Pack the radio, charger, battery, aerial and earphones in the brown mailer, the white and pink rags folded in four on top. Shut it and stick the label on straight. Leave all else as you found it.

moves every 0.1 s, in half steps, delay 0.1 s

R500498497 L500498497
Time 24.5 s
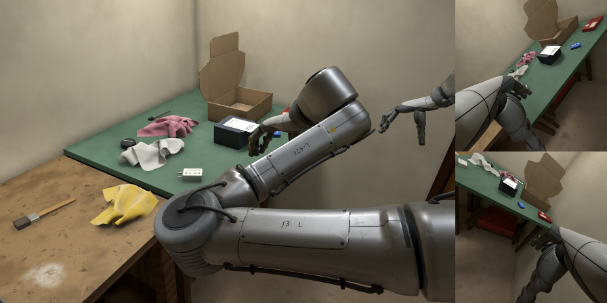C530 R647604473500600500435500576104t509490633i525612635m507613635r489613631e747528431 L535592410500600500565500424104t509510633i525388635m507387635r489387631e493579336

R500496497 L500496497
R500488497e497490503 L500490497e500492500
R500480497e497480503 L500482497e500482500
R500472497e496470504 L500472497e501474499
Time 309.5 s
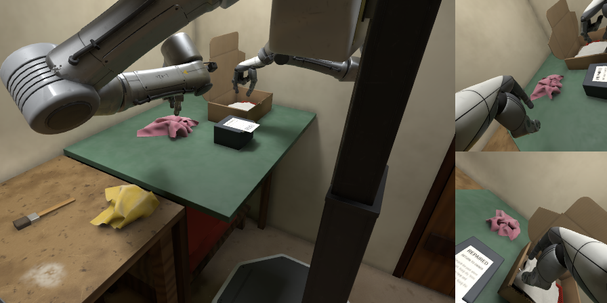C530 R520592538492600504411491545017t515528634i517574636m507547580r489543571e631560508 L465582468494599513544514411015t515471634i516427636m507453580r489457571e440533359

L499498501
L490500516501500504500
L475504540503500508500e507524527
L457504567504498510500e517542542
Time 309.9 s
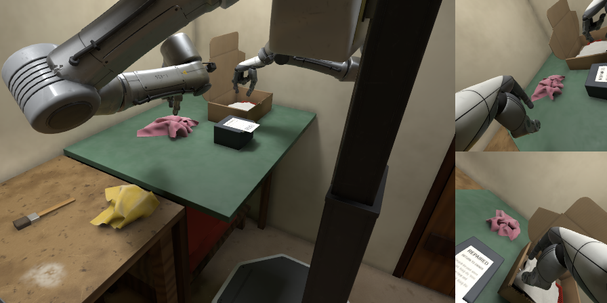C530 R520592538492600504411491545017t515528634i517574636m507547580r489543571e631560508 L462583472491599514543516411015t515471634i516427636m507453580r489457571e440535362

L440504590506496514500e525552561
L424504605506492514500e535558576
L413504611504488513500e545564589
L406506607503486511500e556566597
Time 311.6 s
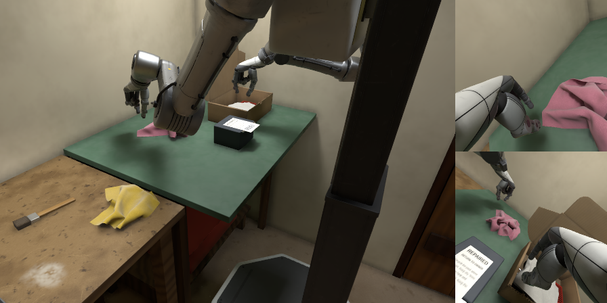C530 R520592538492600504411491545017t515528634i517574636m507547580r489543571e631560508 L425607516498600503565503424015t515471634i516427636m507453580r489457571e477563415

R490498490503500497500 L500500500
R477498483506502497500 L500502500e486494500
R462498473508502494500 L499506501e480490497
R450498465513502490500 L497510500e483490500
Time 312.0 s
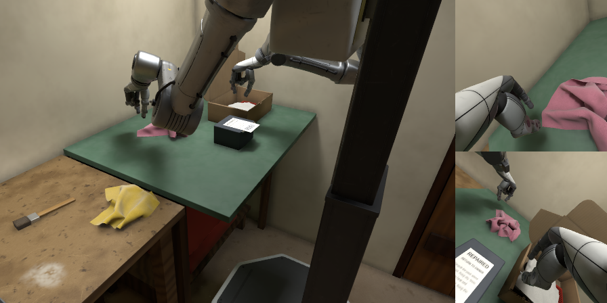C530 R516592535494600507411492546017t515528634i517574636m507547580r489543571e625565507 L425608517498600503564504424015t515471634i516427636m507453580r489457571e474562415

R439500459515504487500 L497512500499500499500e486492503
R430500457517504489500 L500512503e484492504
R426500455517504489500 L500512506e484490504
R426504458518504487500 L500512503e489490506
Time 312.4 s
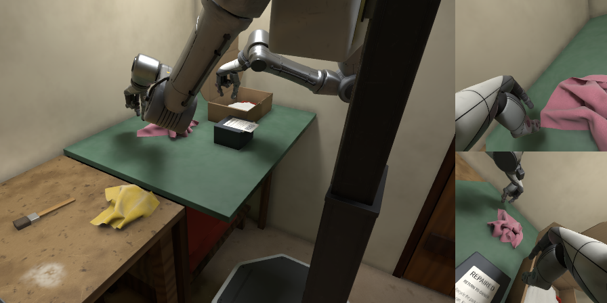C530 R501593527504598520412494548017t515528634i517574636m507547580r489543571e603574502 L424612518498600502564502424015t515471634i516427636m507453580r489457571e471560415

R426514472517502486500 L500512503500498500500e493492507
R424524489517502486500 L499512504e497494511
R425532502515502487500e411506519 L500512506499500499500
R428538510515500487500e417496544 L500512506
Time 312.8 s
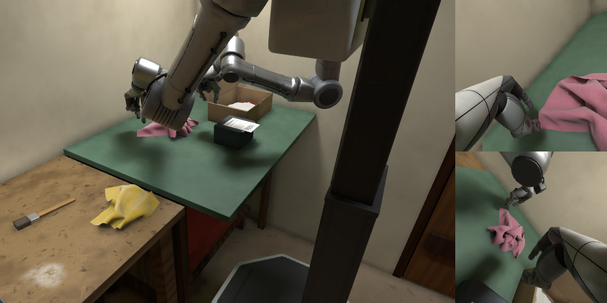C530 R485598525515594532413497549017t515528634i517574636m507547580r489543571e582577502 L424615519499600501565501424015t515471634i516427636m507453580r489457571e471559417

R431540513515500487500e420492542 L500512506
R434540516515502490500e421488535 L501514504
R444542526511500491500e437486530 L500514503
R458546537508500494500e456488524 L500512503500500500500
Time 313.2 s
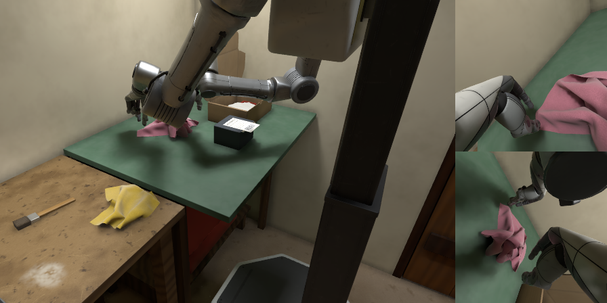C530 R470607530524587542413500550017t515528634i517574636m507547580r489543571e565575510 L423618521499600501565501424015t515471634i516427636m507453580r489457571e471559419

R475546543 L500510503499500499500
R490540544 L501508504
R499528535 L500504503
R502520524 L501502501
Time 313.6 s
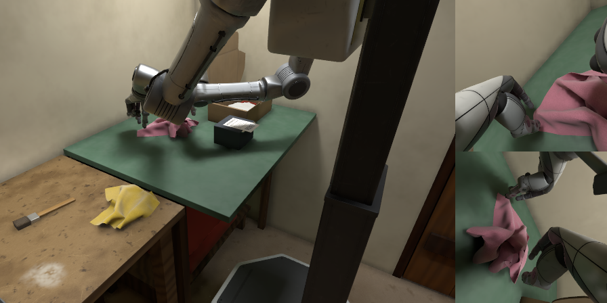C530 R466616539525586544413500550017t515528634i517574636m507547580r489543571e563573514 L423621522500600500565500424015t515471634i516427636m507453580r489457571e471558421

R503510511
R501502501
hold
hold
hold
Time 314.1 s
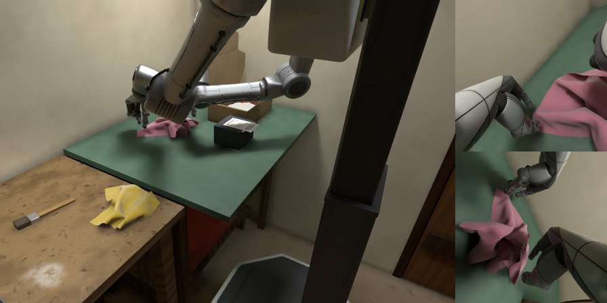C530 R466617541525587544413500550017t515528634i517574636m507547580r489543571e563573515 L423621522500600500565500424015t515471634i516427636m507453580r489457571e472558421

hold
R501502501 L501502499
R504506504 L501504499
R504512507 L501508499
R504516510 L503510497
R504520510 L503514497
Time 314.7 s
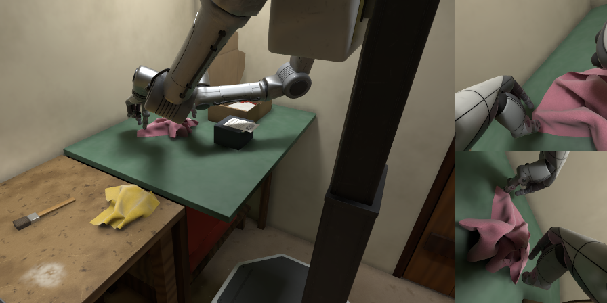C530 R467619542525587543413500550017t515528634i517574636m507547580r489543571e564573515 L423622522500600500565500424015t515471634i516427636m507453580r489457571e472558422

R506524508500498500500 L501516499
R504524504 L501514499
R504522501500500500500 L501512499
R503516500 L501508496
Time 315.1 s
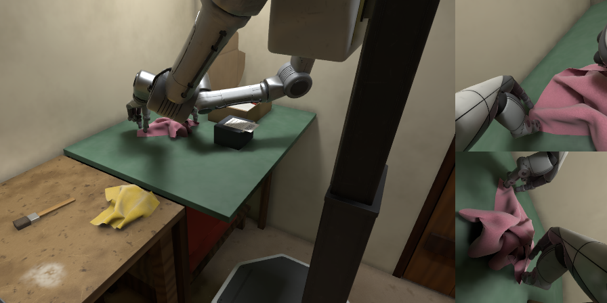C530 R468625544525587544413500549017t515528634i517574636m507547580r489543571e565573516 L423626522500600500565500424015t515471634i516427636m507453580r489457571e473558423

R501510499 L500504497
hold
hold
R501498499 L503498497
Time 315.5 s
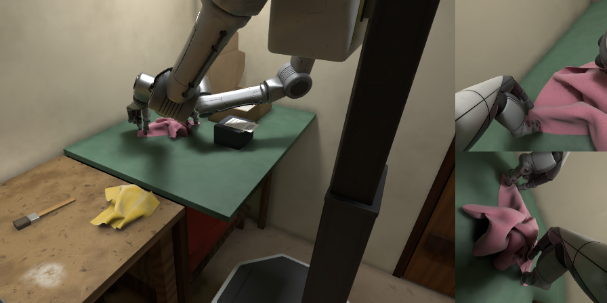C530 R468628544525587543413500549017t515528634i517574636m507547580r489543571e564573515 L423628522500600500565500424015t515471634i516427636m507453580r489457571e473558424

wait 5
R500498497
hold
hold
hold
hold
L500500497
hold
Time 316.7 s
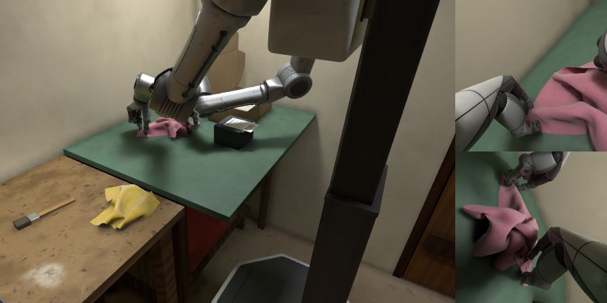C530 R468628544525587543413500549017t515528634i517574636m507547580r489543571e564573515 L423628522500600500565500424015t515471634i516427636m507453580r489457571e473558424

L501498499
hold
hold
L501500496
hold
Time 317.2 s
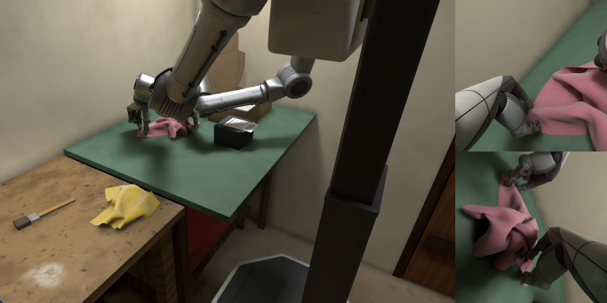C530 R468628544525587543413500549017t515528634i517574636m507547580r489543571e564573515 L423628522500600500565500424015t515471634i516427636m507453580r489457571e474558424

hold
L501498499
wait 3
Lt500498500i500503500
Lt501495500i500505500
Li501505500
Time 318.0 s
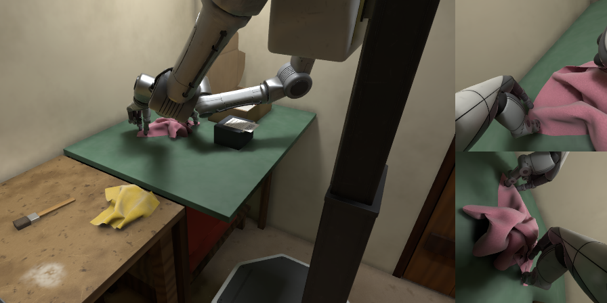C530 R468628544525587543413500549017t515528634i517574636m507547580r489543571e564573515 L423628522500600500565500424012t515469634i516429636m507453580r489457571e474558424

Lt501496500i501506500
Lt501496500i501506500
L501500499i500505500
Lt501496500i500506500
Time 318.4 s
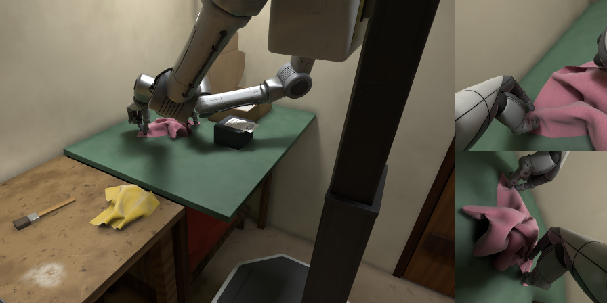C530 R468628544525587543413500549017t515528634i517574636m507547580r489543571e564573515 L423629522500600500565500424003t516464634i517436636m507453580r489457571e474558424

Lt500496500i500506500
L500498497t501496500i501506500
L500500497t501496500i501506499
Lt501496500i501506499
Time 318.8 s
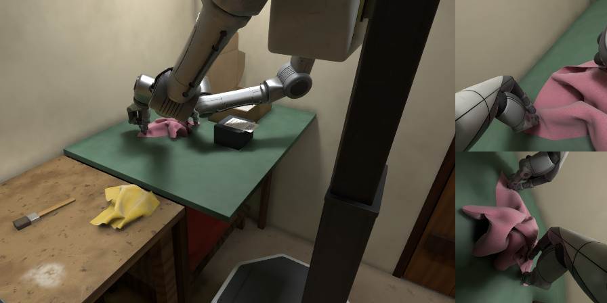C530 R468628544525587543413500549017t515528634i517574636m507547580r489543571e564573515 L423629522500600500565500424000t517460634i518443636m507453580r489457571e474558424

L503500497t501496500i501505499
Lt501496500
Lt501495500i501504499
L501500499t501495500
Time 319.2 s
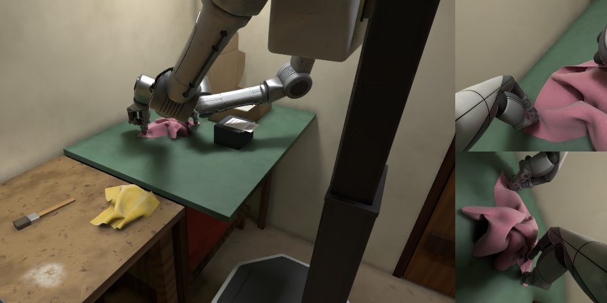C530 R468628544525587543413500549017t515528634i517574636m507547580r489543571e564573515 L423629522500600500565500424000t517458635i519445636m507453580r489457571e474558424

Lt501494500i500504499
Lt501493499i500503499
R500498500 Lt502484494i502514494m500500498r500500498
Lt503474488i504525488m500500496r500500497
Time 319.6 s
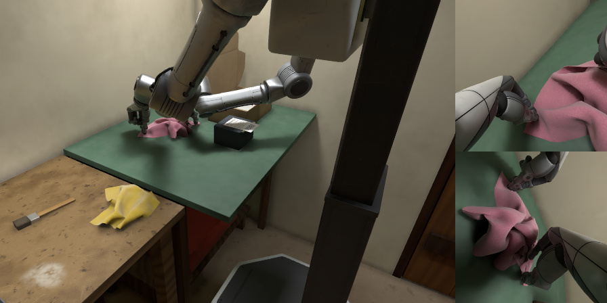C530 R468628544525587544413500549017t515528634i517574636m507547580r489543571e564573515 L423629522500600500565500424000t517455636i518444636m507453580r489457571e474557424

L500500497t504469485i506531484r500500497
Lt504469486m500500497r500500497
Lt503470486m500500497r500500497
Lt504470486m500500497r500500497
Lt504470486m500500497r500499497
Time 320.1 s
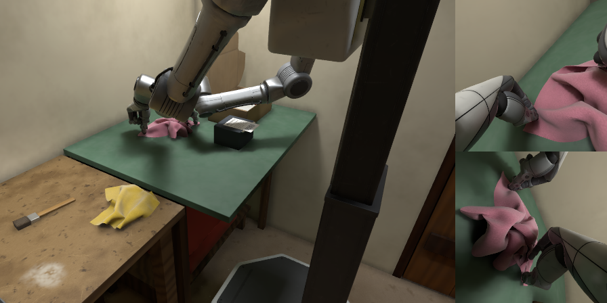C530 R468628544525587543413500549017t515528634i517574636m507547580r489543571e564573515 L423629522500600500565500424000t518455635i518445635m507453575r489457566e474558424

Lt504470486m500500497r500499497
Lt504470486m500500497r500499497
Lt504470486m500500497r500499497
Lt504470486m500500497
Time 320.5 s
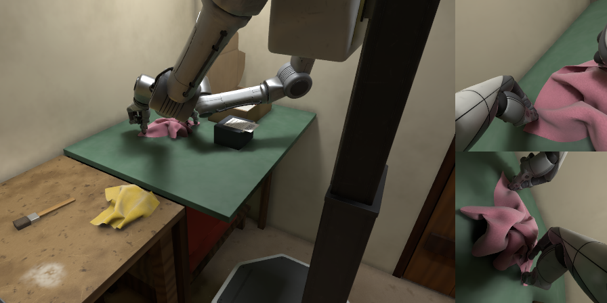C530 R468628544525587543413500549017t515528634i517574636m507547580r489543571e564573515 L423629522500600500565500424000t518455635i518445635m507453571r489455563e474558424

Lt504470486m500499497r500499498
Lt504470486r500499499
Lt504470486m500499499
Lt504470486
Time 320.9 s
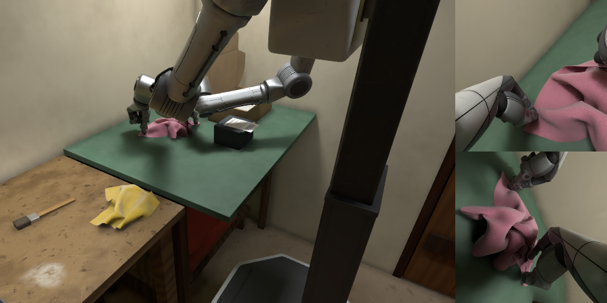C530 R468628544525587543413500549017t515528634i517574636m507547580r489543571e564573515 L423629522500600500565500424000t518455635i518445635m507452568r489453560e474558424

Lt504470486r500499500
Lt504470486
Lt504470486
Lt504470486
R500500497 Lt504470486
R500502497 Lt504470486
R501504499 Lt504470486
R501504499 Lt504470486
R501504499 Lt504470486
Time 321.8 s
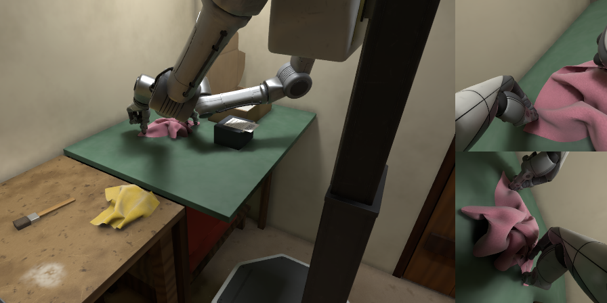C530 R468628544525587544413500549017t515528634i517574636m507547580r489543571e564573515 L423629522500600500565500424000t518455635i518445635m507452568r489453560e474558424

R500504497 Lt504470486
Lt504470486
R501504499 Lt504470486
L501500499t504470486
Ri500501500 Lt504470486
